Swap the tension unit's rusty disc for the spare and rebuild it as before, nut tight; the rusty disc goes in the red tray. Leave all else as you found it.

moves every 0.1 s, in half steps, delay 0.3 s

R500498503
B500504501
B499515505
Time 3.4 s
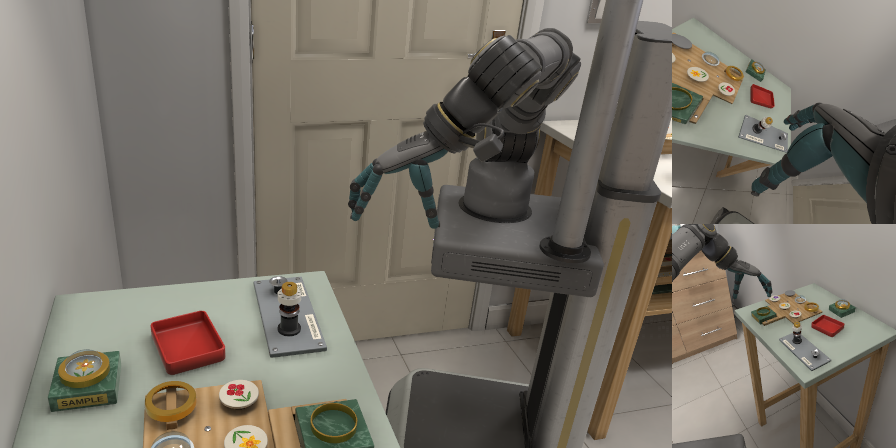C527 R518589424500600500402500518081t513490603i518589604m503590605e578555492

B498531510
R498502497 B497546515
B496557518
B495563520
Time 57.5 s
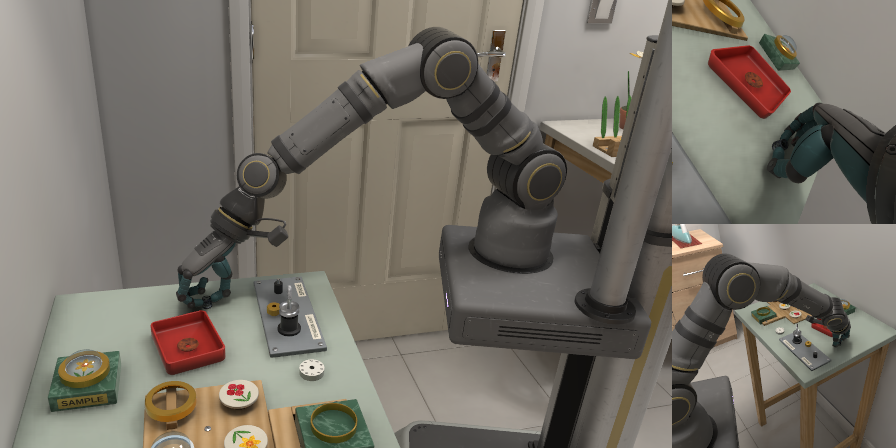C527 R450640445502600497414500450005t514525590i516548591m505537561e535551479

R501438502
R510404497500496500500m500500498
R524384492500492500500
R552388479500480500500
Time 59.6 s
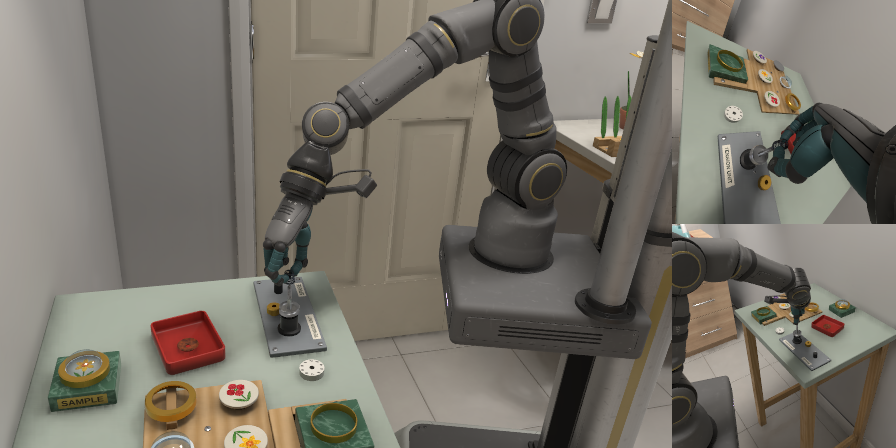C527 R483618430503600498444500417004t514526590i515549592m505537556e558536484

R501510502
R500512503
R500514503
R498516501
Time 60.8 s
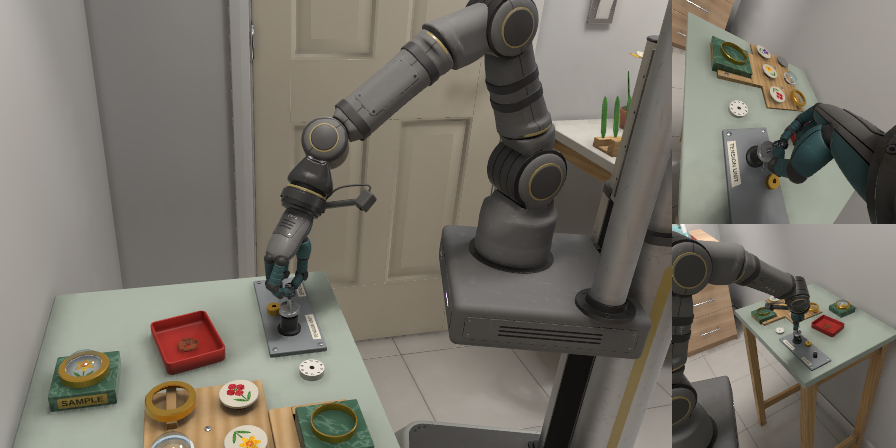C527 R483623430503600498444500417004t514526590i515549592m505537556e555537484

R498516501
R500514503
R500514503e496504491
R500510503
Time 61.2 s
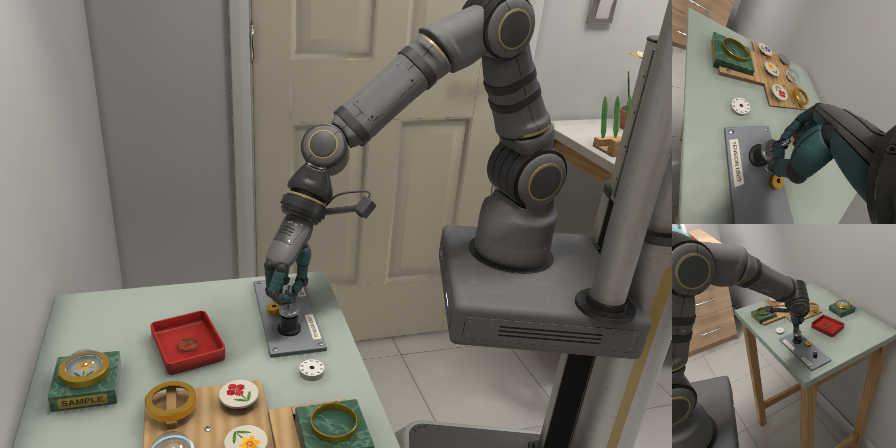C527 R483626430503600498444500417004t514526590i515549592m505537556e554538484

hold
hold
hold
Rt501501500i501496498
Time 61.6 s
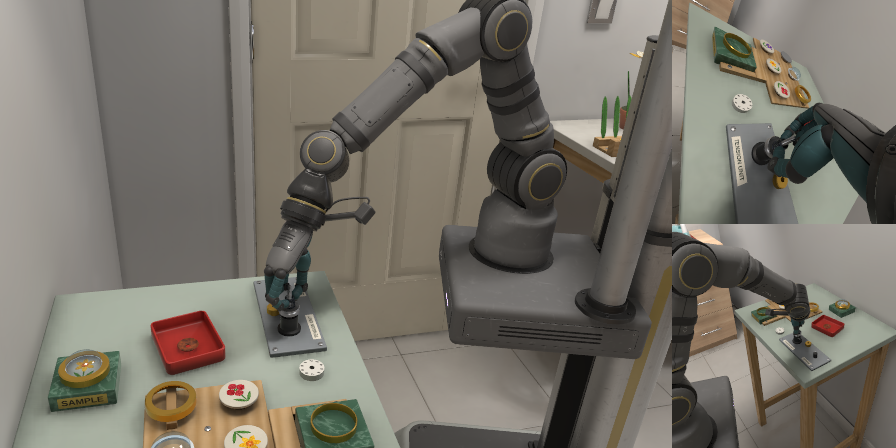C527 R483628430503600498444500417004t515526590i515549592m505537556e553538483

Rt500501500i500498499
Rt499500500i500501500
Rt500499500
Rt500498500i500502500
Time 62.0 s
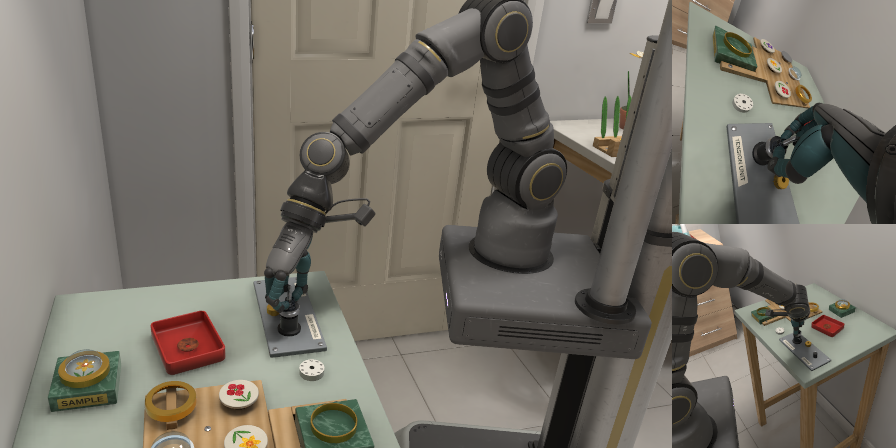C527 R483629430503600498444500417004t515526590i515548592m505537556e553538482

R498496501t500497500i500503500
R500480503t499496500i499504500
R500458500t499491500i498511499m500500503
R502440499t498489501i498515500m500500504
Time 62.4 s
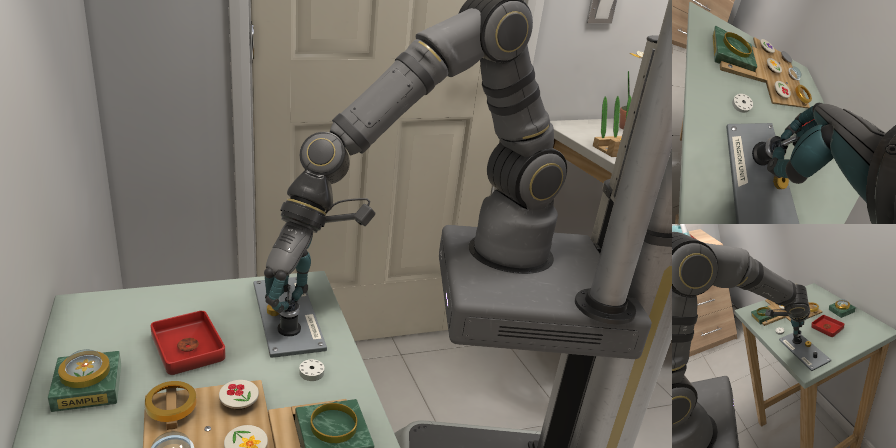C527 R483628430503600498444500417006t514525590i515550592m505537556e553538482

R504432495500504500500t499490501i498514499m500500505
R512444476500516500500t498494500
R520462457502530499500m500500502
R530482440502540499500t500499499m500500501
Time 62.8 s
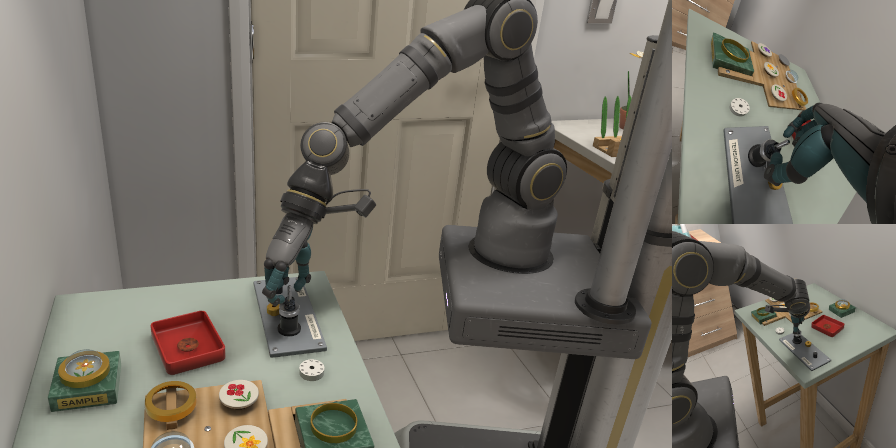C527 R483624430503600498444500417020t513516591i514560592m505537558e556537483

R531494431500544500500m500500501
R533506427500546500500
R533520427498546501500
R527546439498540501500
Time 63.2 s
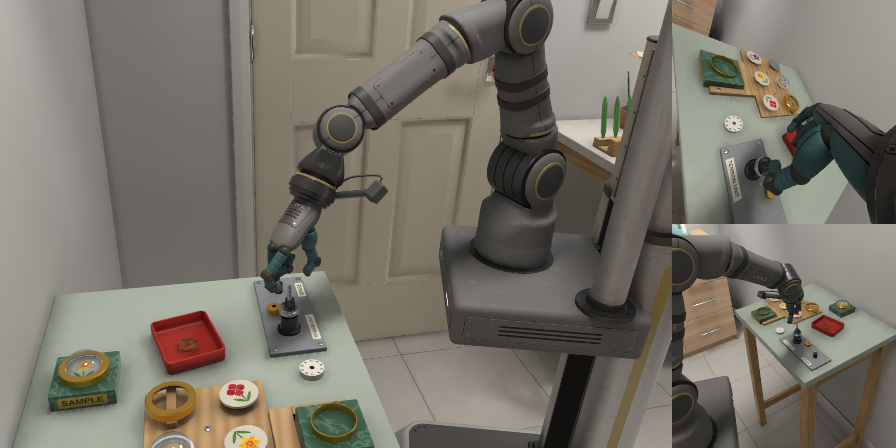C527 R486616424503600498434501425030t512510591i513569591m505537562e561536482

R520574457498530501500
R512592476
R506596491
R502580499
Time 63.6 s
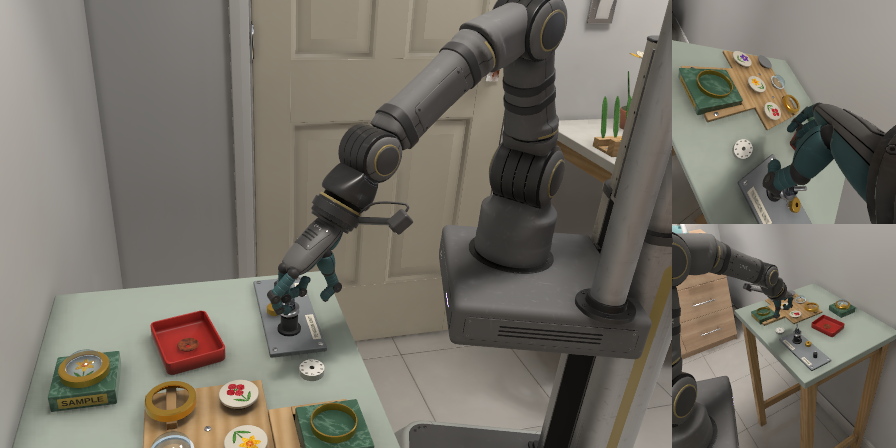C527 R491619413502600498418500443030t512510591i513569591m505537562e564536476

R500558503500502500500
R500532503
hold
hold
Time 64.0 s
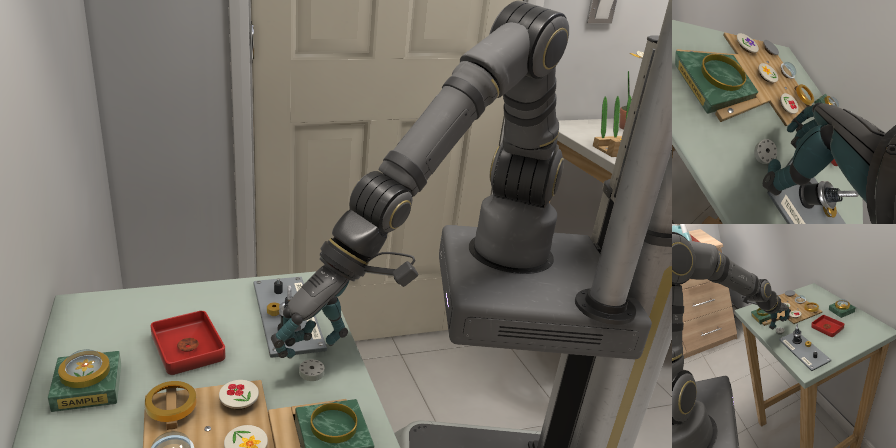C527 R493634410502600497414500449030t512510591i513569591m505537562e562540467

hold
hold
R498506501t501505500i501495501
R500514503t502511500i501489501
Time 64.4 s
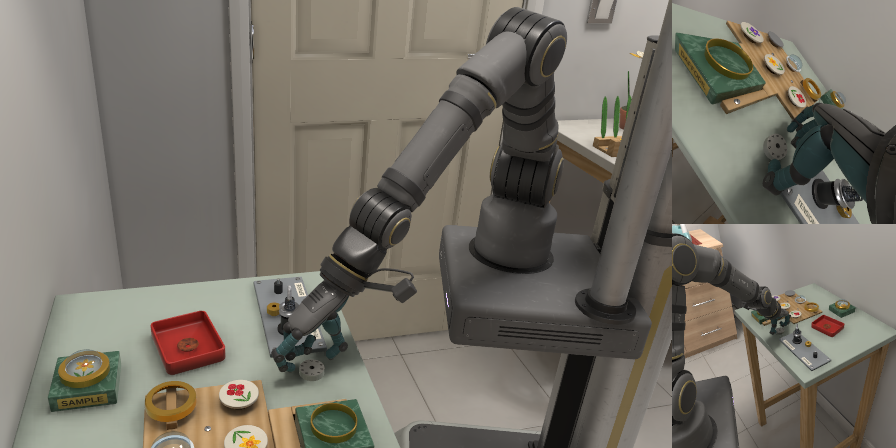C527 R493638410502600497414500450030t512510591i513569591m505537562e561542465

R500520503t502512500i502488500
R500518503t500503500i500499499
Rt500500499i500499499m500500498
Rt500500499i500499499m500500497
R500502500t500501499i500497499
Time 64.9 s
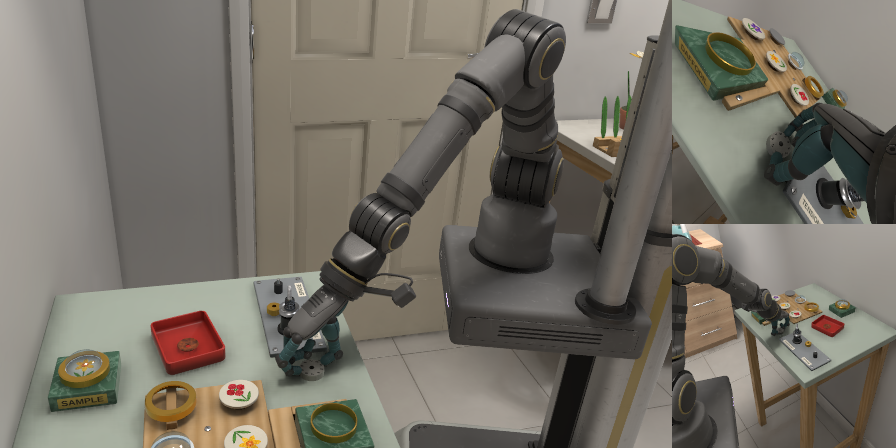C527 R493640410502600497414500450016t514519591i514559592m505537562e560542464

Rt500503499i500496499m500500497
hold
Rt500503500m500500497
Rt500503500
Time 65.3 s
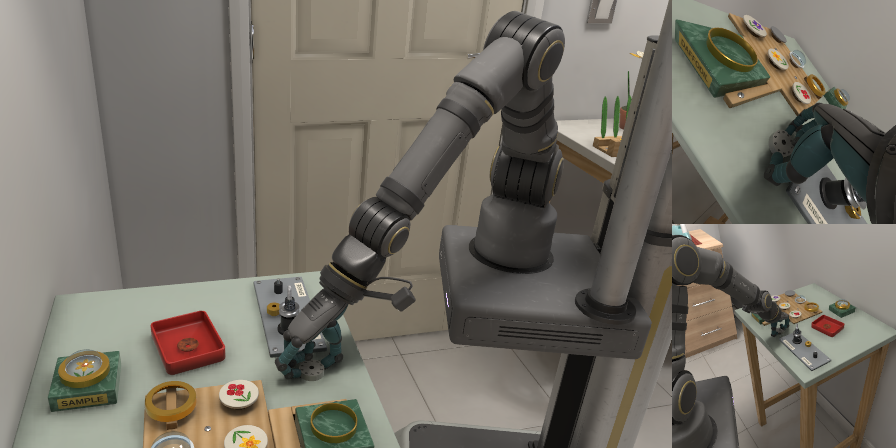C527 R493641410502600497414500450018t514518590i514560591m505537560e560543463

R500496503m500500497
R500472503
R500442503
R498408504
R496388508500496500500
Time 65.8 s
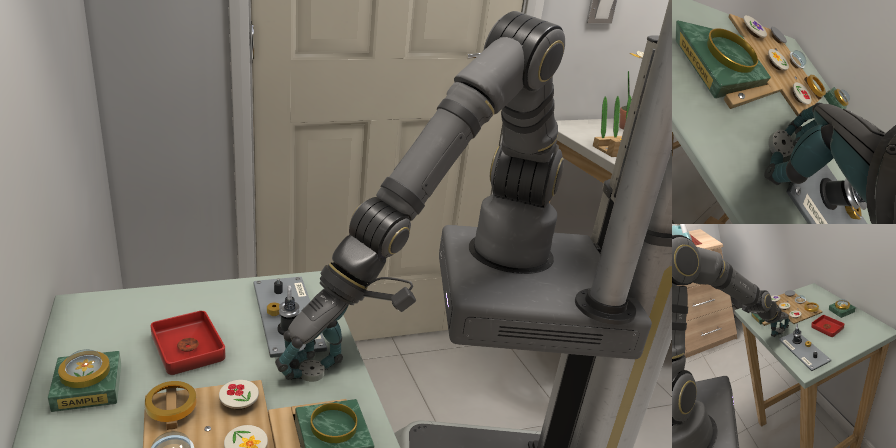C527 R493641409502600497414500450017t514519590i514560591m505537555e560543463

R488386521500488500500t501504499
R482398539499476498500
R473430561499464498500
R467460573500456500500
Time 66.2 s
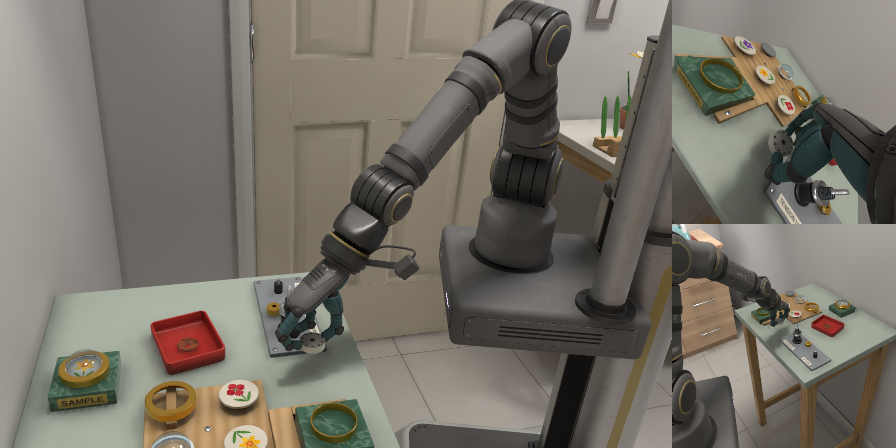C527 R493627410502600497414500449017t514519590i514560591m505537555e563539469

R464484578500450500500
R464498578500450500500
R468510567498456501500
R474518552498466501500
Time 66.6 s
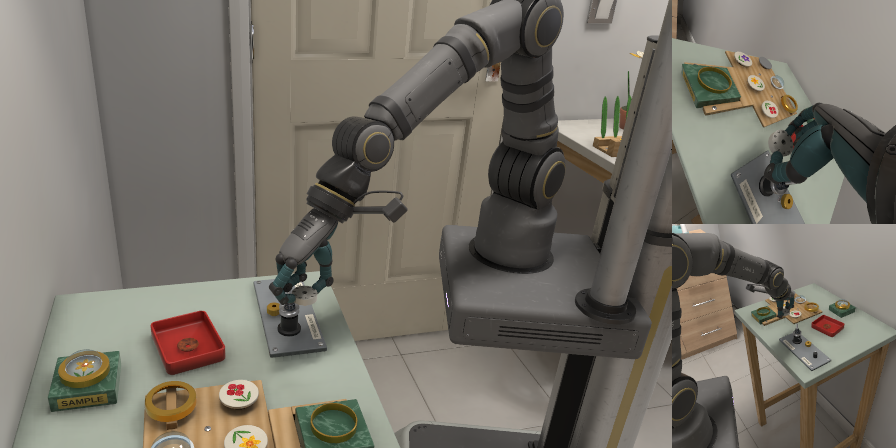C527 R489616419503600498425501434017t514519590i514560591m505537555e563536480

R484518532
R492512516500490500500
hold
hold
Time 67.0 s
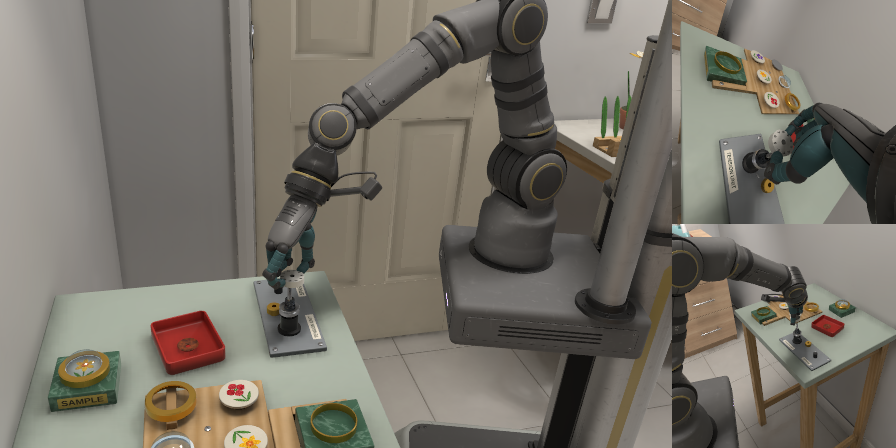C527 R484618429503600498442500419017t514519590i514560591m505537555e559536484

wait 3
R500504503
R500506503
R500510503
R500510503
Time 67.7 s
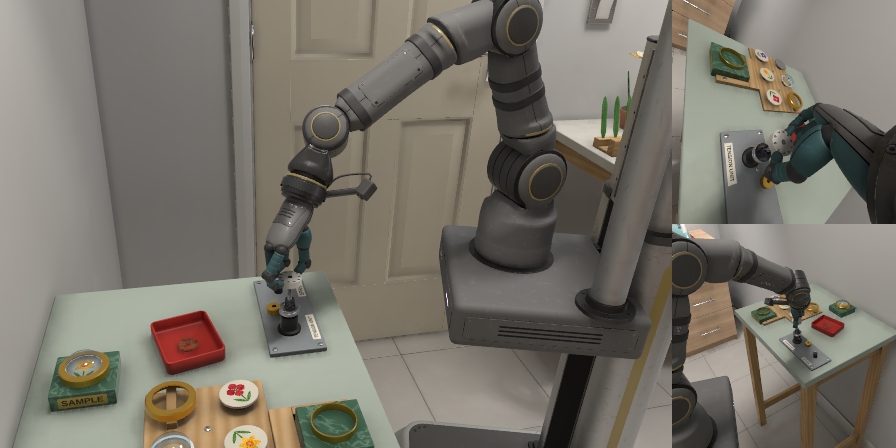C527 R483619430503600498444500417017t514519590i514560591m505537555e557537485

R498512501
R498514501
R500514500
R501514502
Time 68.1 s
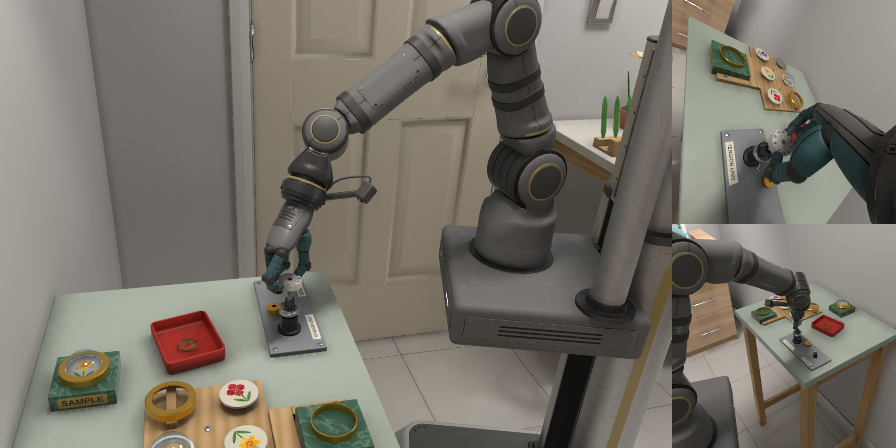C527 R483620430503600498444500417017t514519590i514560591m505537555e557537484

R500514503
R500514503
R498516501
R498514501
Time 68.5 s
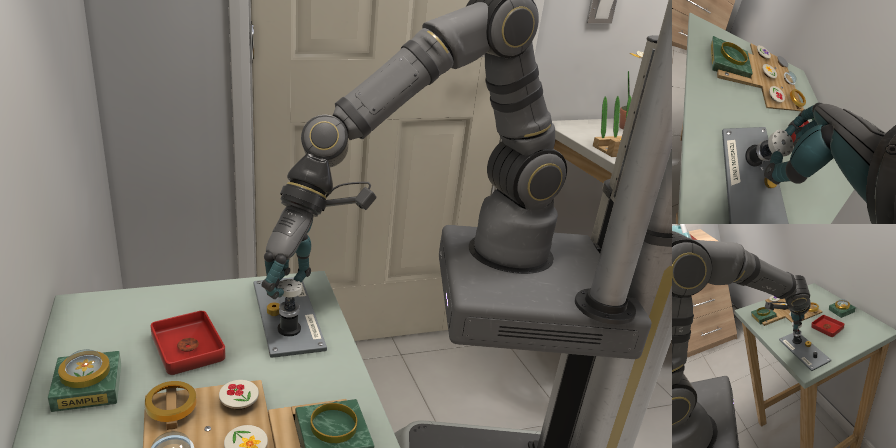C527 R483623430503600498444500417017t514519590i514560591m505537555e556537484

hold
R500504503
hold
hold
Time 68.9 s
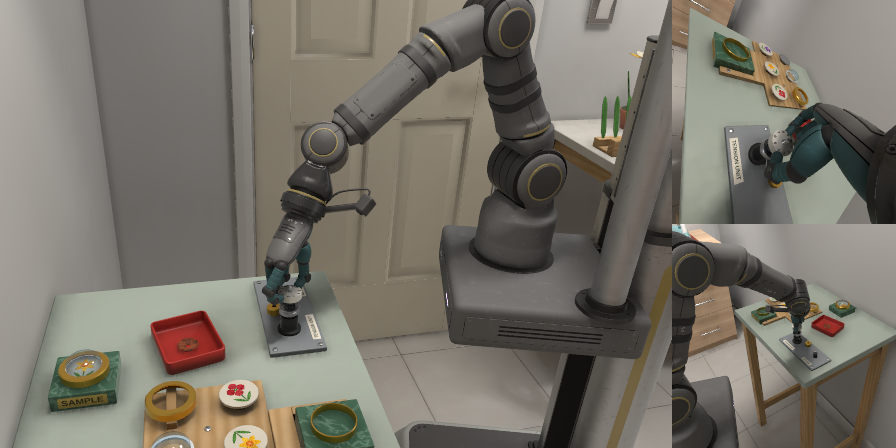C527 R483625430503600498444500417017t514519590i514560591m505537555e554538484

hold
Rt500503499i500497500
Rt500501500i500499500
Rt500499500i500501500
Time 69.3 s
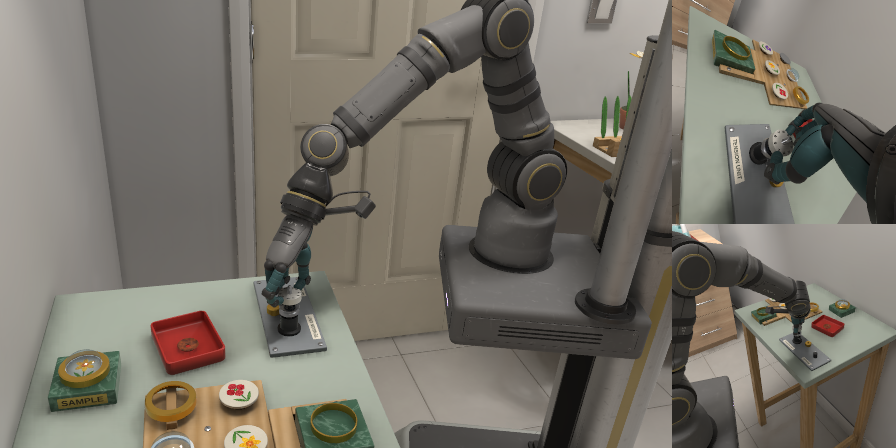C527 R483626430503600498444500417017t514519590i514560591m505537555e554538484

Rt500498500
Rt500497500i500502500
R498496501t500497500i500503500
R500476500501500502500t499494500i499506500m500500502
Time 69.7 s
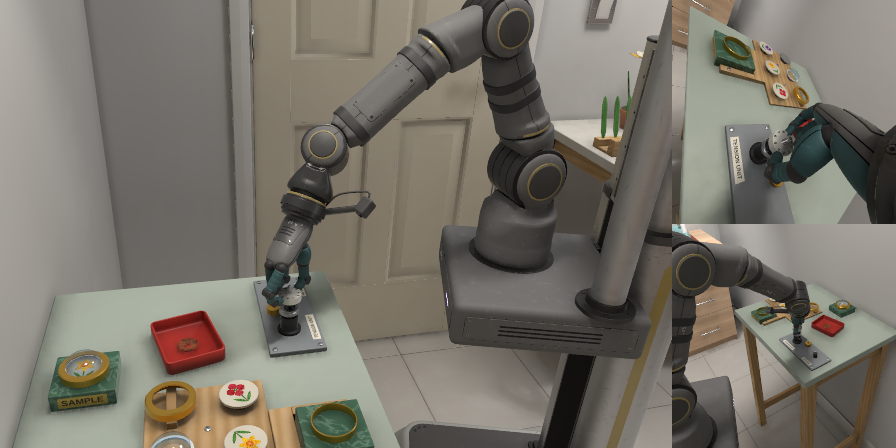C527 R483626430503600498444500417017t514519590i514561591m505537555e554538484

R500452500502500503500t498494501i499506500m500500504
R500438500504500505500t499495500m500500505
R500438503504500505500m500500505
R500456503
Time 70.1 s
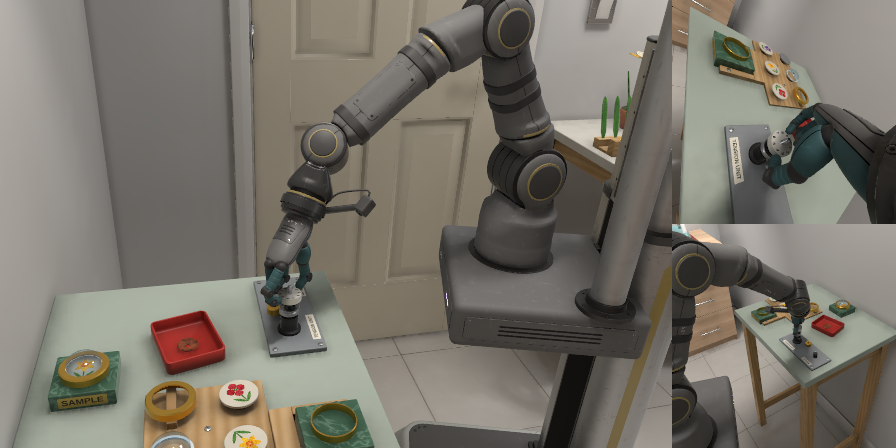C527 R483624430503600498444500417025t514514590i513565591m505537556e554538484

R500476503m500500502
hold
Rm500500501
hold
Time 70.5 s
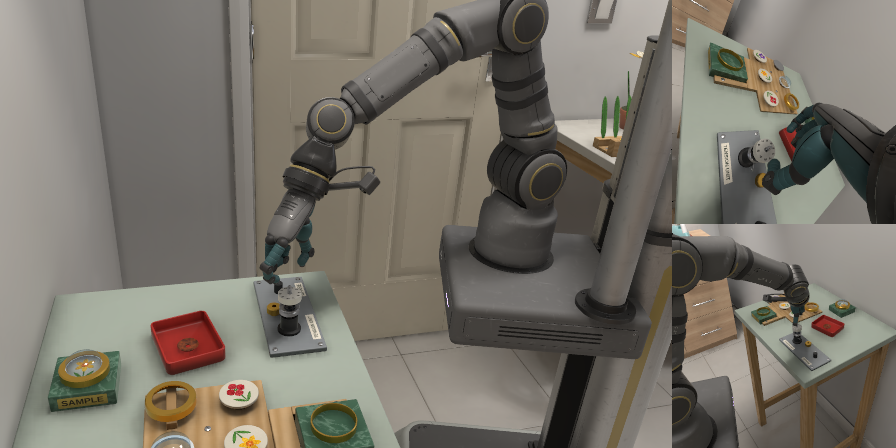C527 R483615430500600500444500417030t513510591i513568591m505537561e559536485

hold
Rt500500501i500501502m500500501
Rt501497506i500506508m499501510
Rt502490511i502513512m499508527
Rt499484511i503516510m498532539
Rt500483506i504511505m499550531
Rt499490502i504505501m499538516
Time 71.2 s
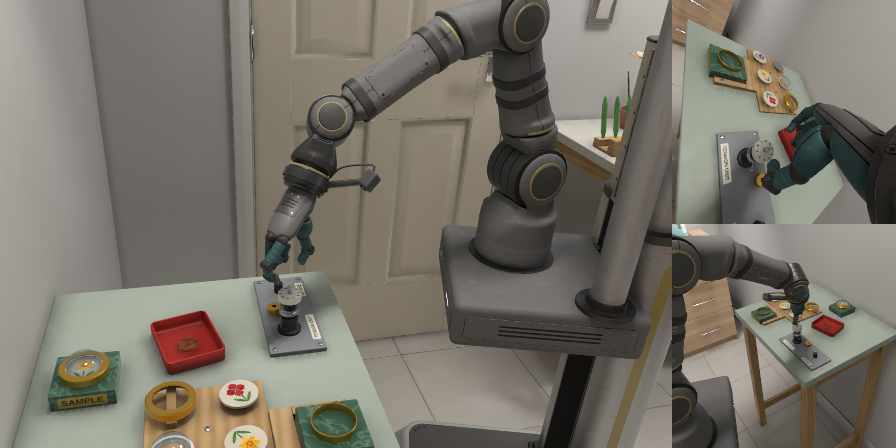C527 R483615430500600500444500417032t513509593i513571595m505536565e560536485

Ri502503500m500523502
Rt499498500m500511499
hold
R498494504500504500500t500509501i500492501m500494500
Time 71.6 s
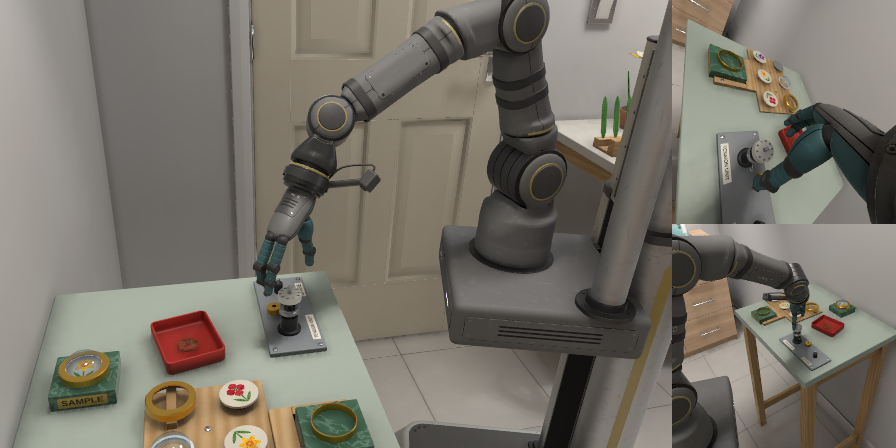C527 R483615430500600500444500417079t513491603i517587604m503579606e560536485

R493484510500514500500t500515501i500488501m500488500
R487478520498526501500t500514501i500488501m500488500
R482480526498538501500t500511500i500488500m500488500
R480488533498546501500t500512500i500488500m500488500
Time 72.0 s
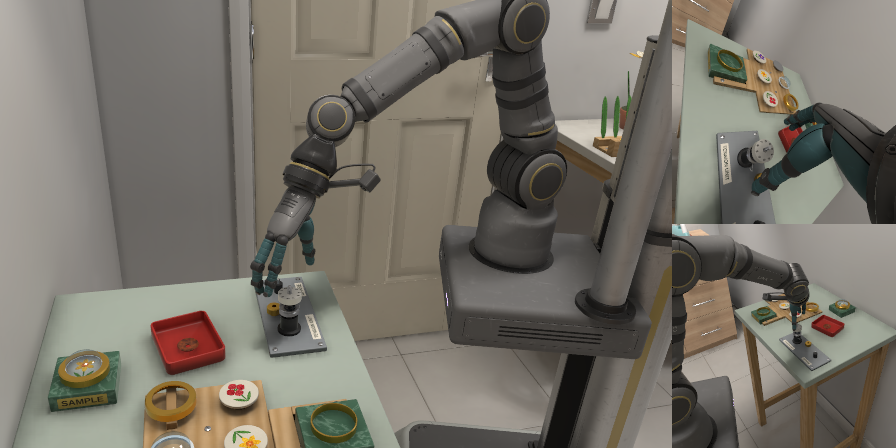C527 R483615430500600500444500417081t513492604i517587605m503587605e560536485

R478496534500548500500t500506500i500489500m500488500
R480506533500546500500t500504500i500496500m500495500
R482522529500540500500t500503500i500496500m500496500
R486540521500532500500t500503500
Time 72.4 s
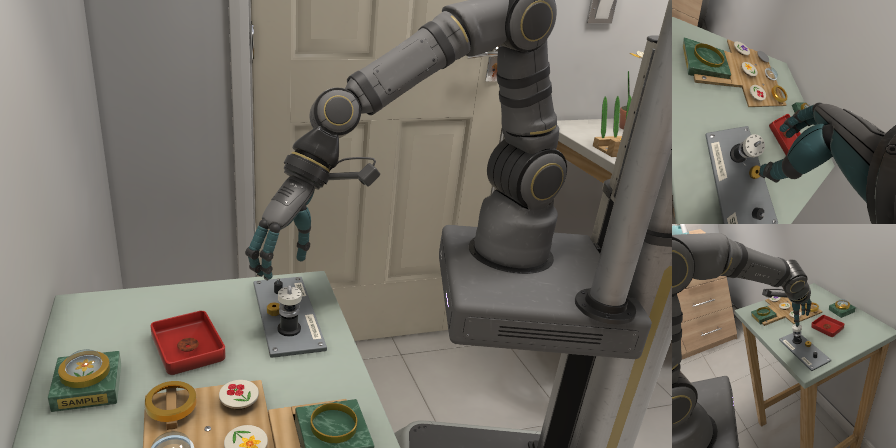C527 R481612434500600500431500428050t513508605i517570606m503571605e562535486

R491554514t500499500i500499500m500499500
R495564506t500504499i500496499m500498499
R498568504t500501500i500499500m500499500
R500566503t500505500i500497500m500498500
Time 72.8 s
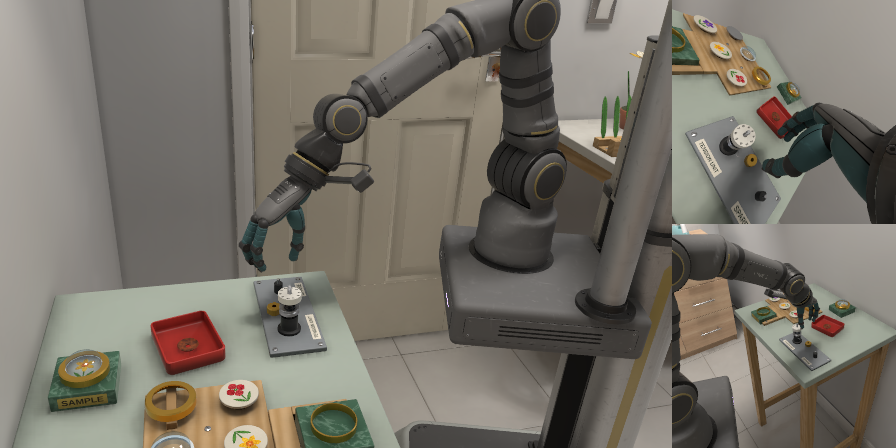C527 R478615438500600500416500446038t513513605i517564606m504564605e563535485

R501558502t500501500i500501500m500501500
R500542503m500501500
R498526501t500499500
hold
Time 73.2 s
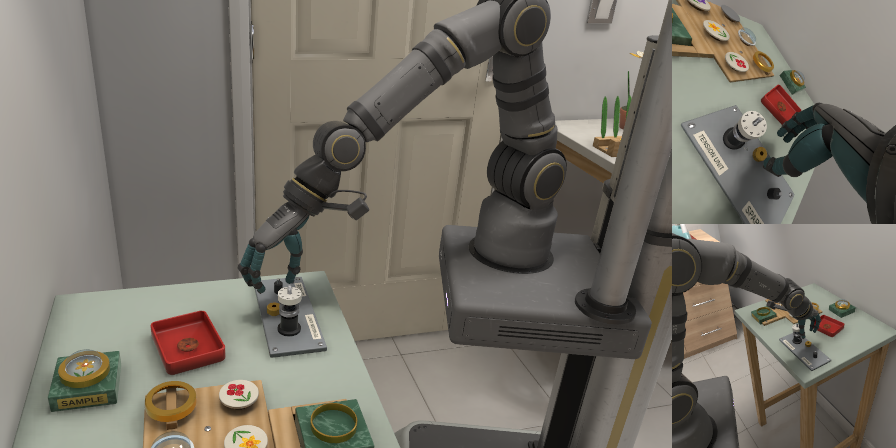C527 R478625439500600500414500450034t513515605i517562605m504562605e559536483

hold
hold
hold
R498508501t500505500i500496500m500496500
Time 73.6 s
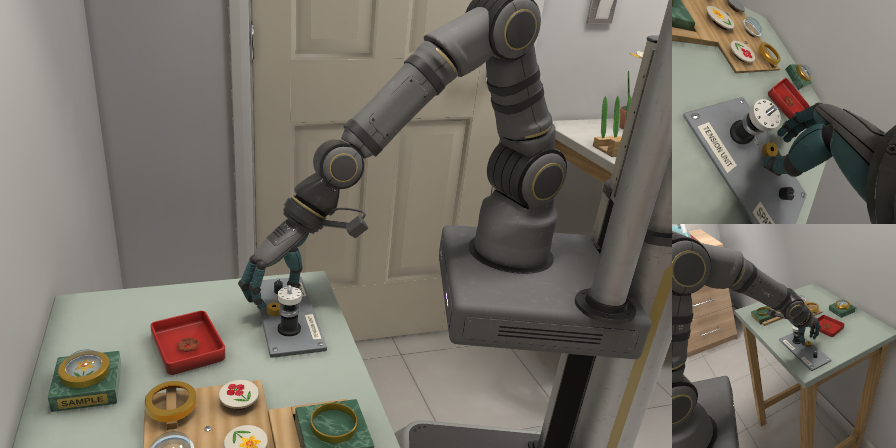C527 R478631439500600500414500450034t513516604i517563605m504563605e556537482

R498516501t500510500i500491500m500490500
R498522501t500503500i500499500m500499500
R498520501500502500500t500507498i500496499m500498499
Rt500503500i500496500m500496500
R498506501500500500500i500496500m500496500
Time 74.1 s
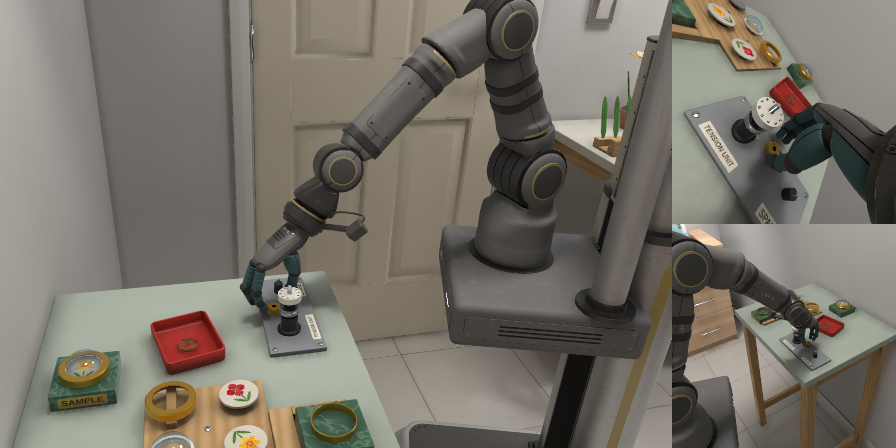C527 R478633439500600500414500449023t513522605i517557605m504557605e555538482

Rt500502501i500497501m500496501
Rt500500499i501500500m500501500
Rt500503499i500498500m500500499
Rt500502499i500499499m500500499
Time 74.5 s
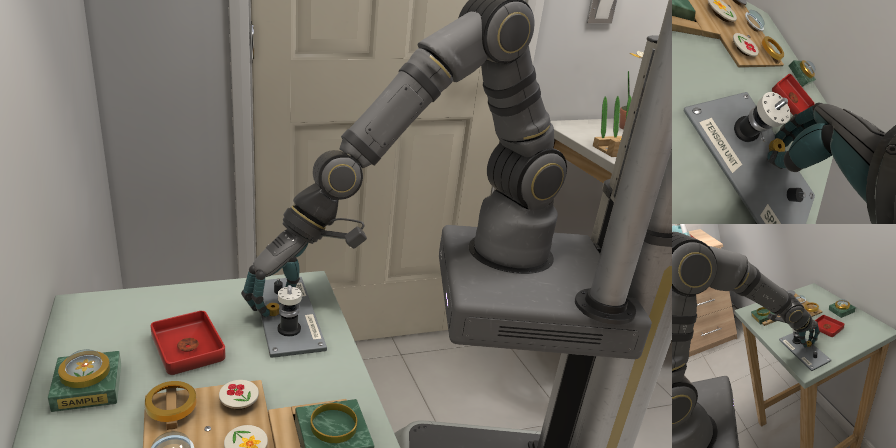C527 R477635439500600500413500450018t513524604i517555605m504555605e554538481

Rt500504500i500497499m500498500
R501494502i500497499
R501472502
R501442502t500504499
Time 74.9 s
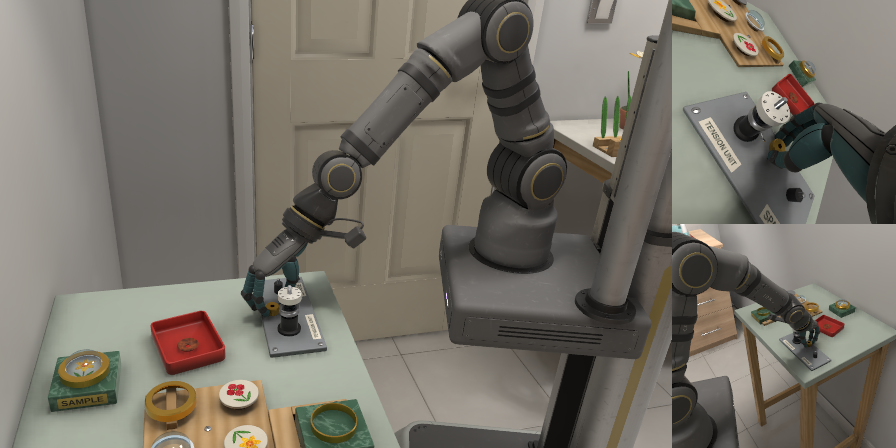C527 R477635439500600500414500450017t513525604i518554605m504555605e553539482

R498408501i500496499m500498499
R500390500500498500500t501505498
R504394495500492500500
R509414488500482500500
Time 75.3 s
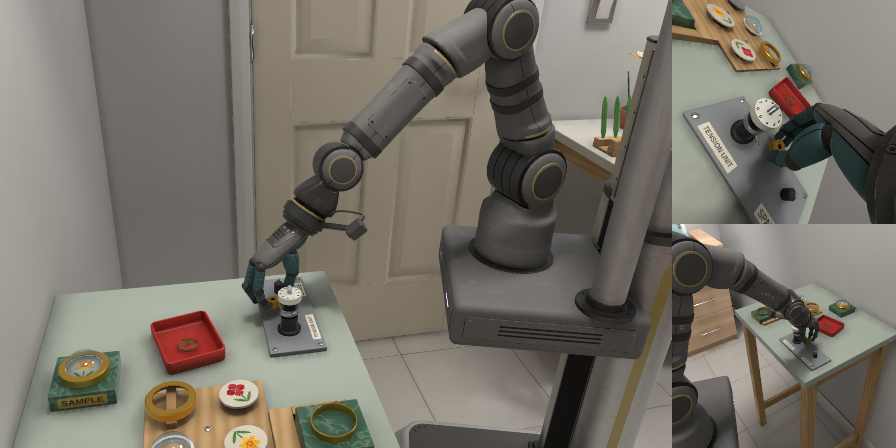C527 R477630439500600500414500450016t513526605i518554605m503554605e555538482

R514444479500468500500
R519472473499458498500
R525492466499450498500
R525502466499450498500
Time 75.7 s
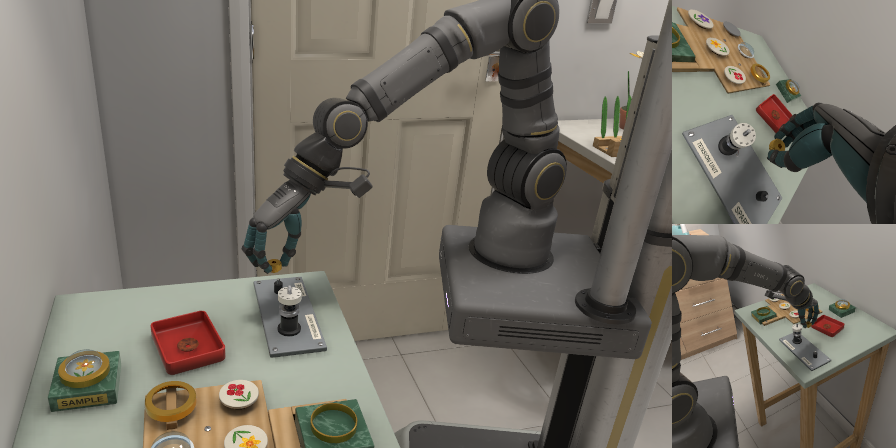C527 R478614438500600500416500445015t513526604i518553605m503553605e563535485

R523512470500456500500
R517518477500464500500
R512518486500476500500
hold
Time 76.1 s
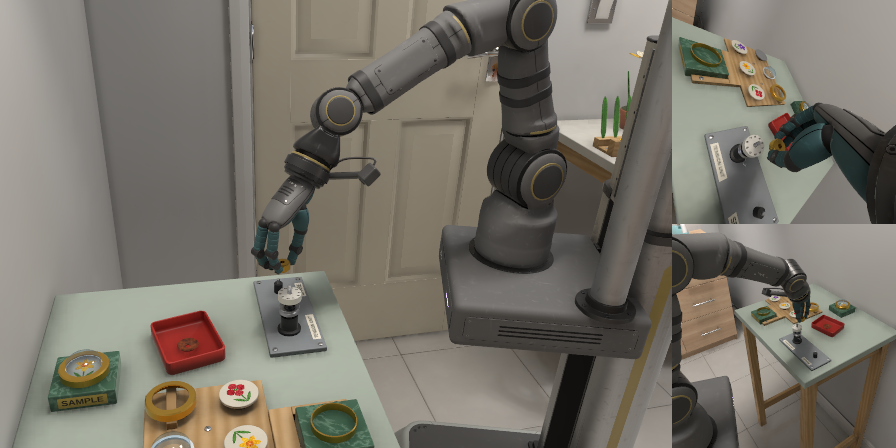C527 R482612432500600500434500425015t513526604i518553605m503553605e562535486

hold
hold
hold
hold
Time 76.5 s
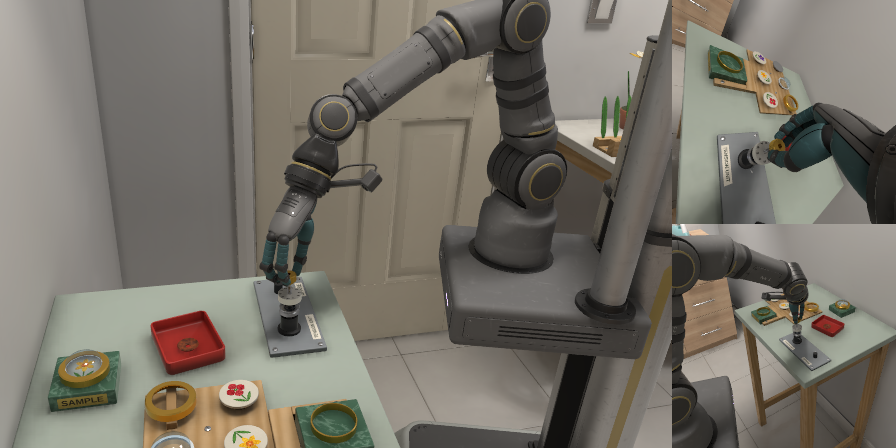C527 R484615430500600500444500417015t513526604i518553605m503553605e560536485

R500502503
R500506503
R500508503
R500510503
R500512503
R501514502e498502491
R501512502
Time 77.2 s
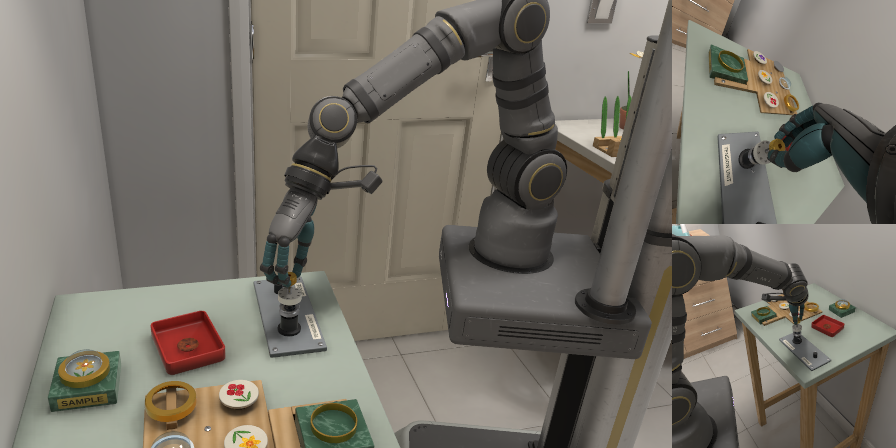C527 R484616430500600500444500417015t513526604i518553605m503553605e560536485

R500510500
hold
hold
hold
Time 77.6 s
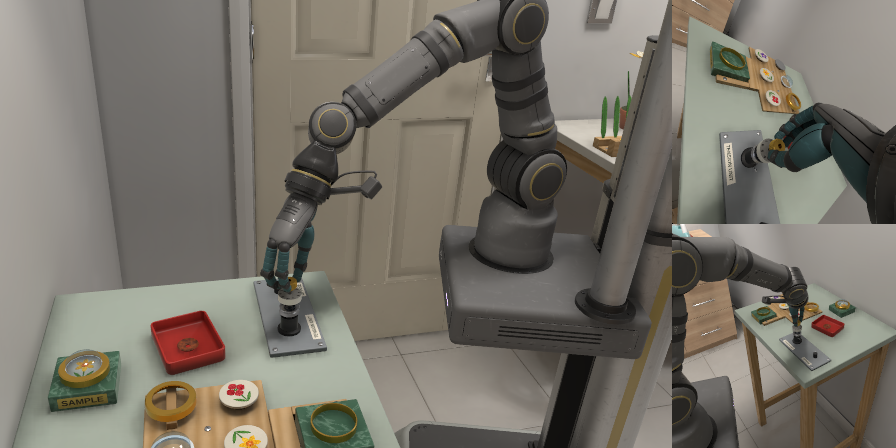C527 R484618430500600500444500417015t513526604i518553605m503553605e559536484

R500500503500532500500
R500502503500564500500
R498500501500586500500t500506499i499496499m500498499
R498500501500590500500i499495499m500497499e540496467
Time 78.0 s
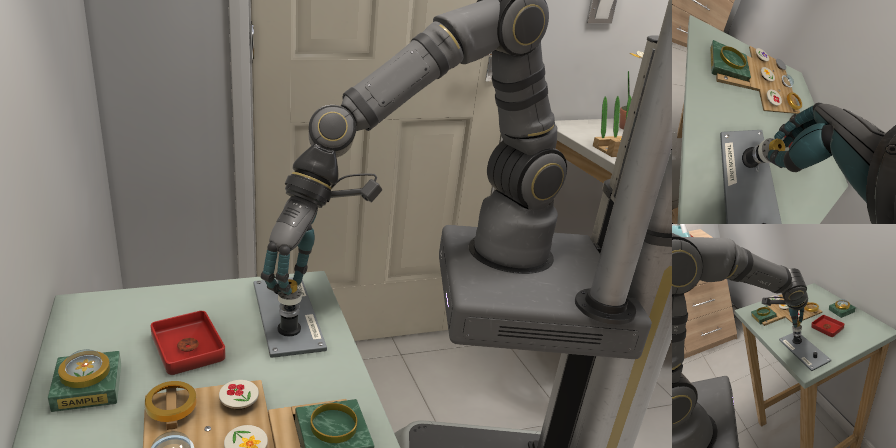C527 R484618430500600500444500417015t513526604i518553605m503553605e559536484

R498500501498588501500t500506499i499494499
R498500501498590501500i499493498
R498500501500596503500t500507498
R497498502501586502500
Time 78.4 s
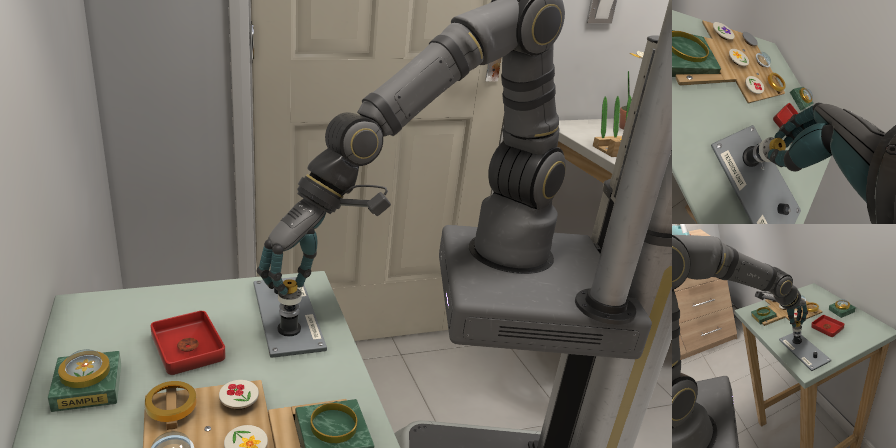C527 R484619430501600501414501448015t513526604i518554605m503553604e564535482

R497498502502560503500
R498498504501530502500
hold
hold
